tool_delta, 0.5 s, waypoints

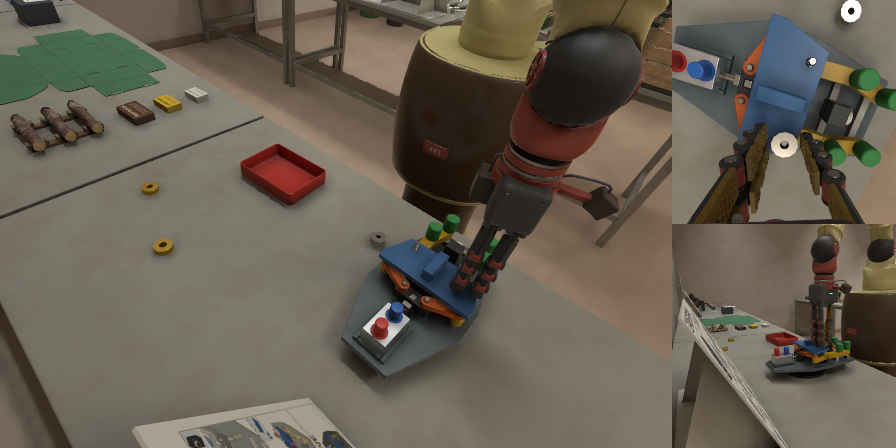R 227 387 315, 0 100 0, 39 0 92, 36. Base. Camera 504, 6 70 71, 100 -8 0

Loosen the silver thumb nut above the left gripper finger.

R501500501500500522481
